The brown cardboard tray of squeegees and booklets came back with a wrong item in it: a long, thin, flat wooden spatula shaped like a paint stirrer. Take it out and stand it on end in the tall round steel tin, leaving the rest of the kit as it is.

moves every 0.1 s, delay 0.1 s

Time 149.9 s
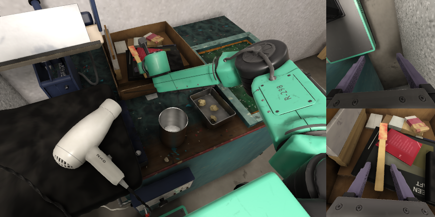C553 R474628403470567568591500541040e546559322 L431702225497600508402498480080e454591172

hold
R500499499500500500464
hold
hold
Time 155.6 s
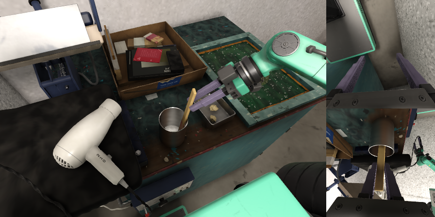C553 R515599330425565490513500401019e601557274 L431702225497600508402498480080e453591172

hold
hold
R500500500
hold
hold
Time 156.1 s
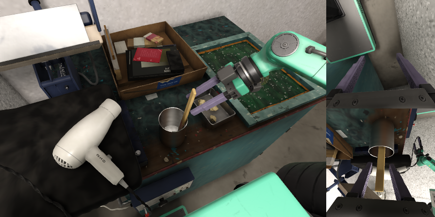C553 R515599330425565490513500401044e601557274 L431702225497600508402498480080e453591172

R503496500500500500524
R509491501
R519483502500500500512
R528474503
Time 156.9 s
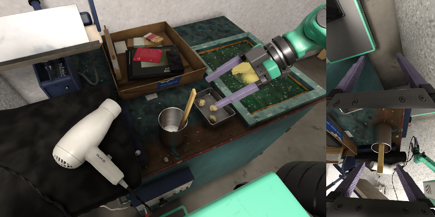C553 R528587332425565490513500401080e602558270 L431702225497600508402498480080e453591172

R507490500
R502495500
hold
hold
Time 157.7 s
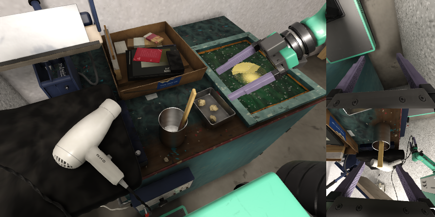C553 R534580332425565490513500401080e602558270 L431702225497600508402498480080e453591172

hold
R499500500
hold
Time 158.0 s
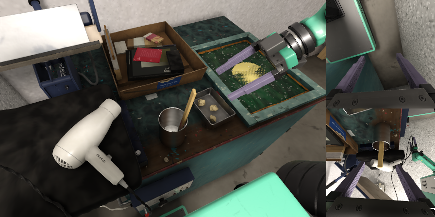C553 R534581333425565490513500401080e602558270 L431702225497600508402498480080e453591172

hold
hold
hold
hold
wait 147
done
